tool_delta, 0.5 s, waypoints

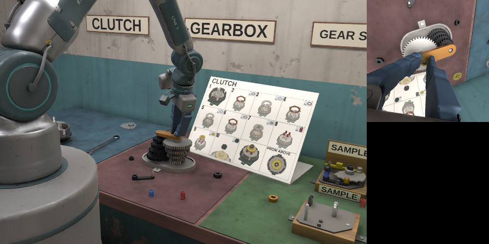R -15 372 1117, -11 97 22, -44 -25 86, 15. Base. Camera 497, 1 29 96, 100 -2 0

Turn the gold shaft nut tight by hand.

R494497503500475596485 B500500500
